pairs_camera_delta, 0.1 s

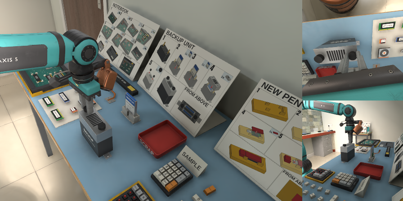R -219 24 770, -8 77 63, -72 -48 50, 23. Camera 651, 8 -77 -63

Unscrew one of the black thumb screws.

position x=-1 y=+1 z=+0 rotation rx=+2.5 ry=-29.3 rz=-24.1 grip=-23
